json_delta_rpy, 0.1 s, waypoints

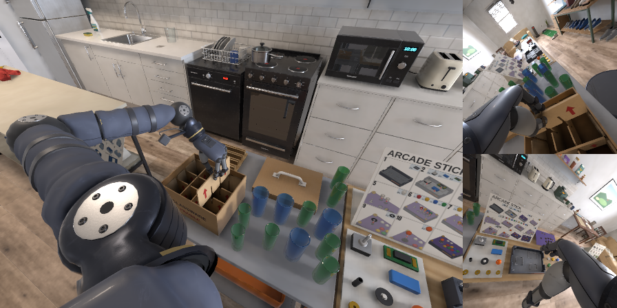R 451 -217 1270, 0 0 -100, 100 0 0, 96, tips 15 -12 123, 21 106 124, 4 106 125, -13 107 122, -28 104 102. L 310 456 990, 0 -11 -99, -47 88 -10, 0, tips 15 -37 124, 24 -52 126, 7 -54 125, -10 -42 58, -22 -41 52. Base. Head 54 42. Camera 99 68 1476, 43 60 -67, 81 -58 0

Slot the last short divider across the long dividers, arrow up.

{"right": {"position": {"x": 0.7, "y": -0.8, "z": 0.4}}, "left": {"position": {"x": -1.3, "y": 1.1, "z": -3.3}, "rotation": {"roll": 0.0, "pitch": 0.0, "yaw": 0.1}, "thumb": {"thumb_x": 0.9, "thumb_y": -5.2, "thumb_z": -1.8}, "index": {"index_x": -1.1, "index_y": 4.0, "index_z": -1.4}, "middle": {"middle_x": -0.3, "middle_y": 1.5, "middle_z": -0.8}, "ring": {"ring_x": -0.2, "ring_y": 1.5, "ring_z": 1.0}, "little": {"little_x": 0.3, "little_y": 0.0, "little_z": 0.0}}, "head": {"pan": -1.0, "tilt": 0.0}}
